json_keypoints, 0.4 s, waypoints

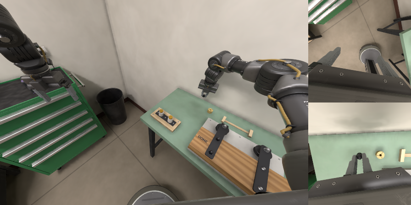R 683 -418 965, 21 -15 -97, -60 -80 0, 16. L 504 383 1145, 0 0 -100, 0 -100 0, 110. Base. Camera 131 -6 1454, 71 -5 -70, -7 -100 0
{"right": {"points": [658.0, -399.3, 1081.3, 693.8, -403.5, 965.4, 672.3, -432.2, 965.4]}, "left": {"points": [503.7, 383.1, 1265.1, 503.9, 318.0, 1145.2, 503.9, 448.0, 1145.1]}, "base": [0.0, 0.0, 0.000]}

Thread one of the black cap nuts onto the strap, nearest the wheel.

{"right": {"points": [658.9, -400.3, 1083.9, 692.1, -407.4, 967.9, 675.0, -430.3, 967.9]}, "left": {"points": [504.4, 382.7, 1265.0, 504.5, 317.7, 1145.0, 504.5, 447.7, 1145.0]}}
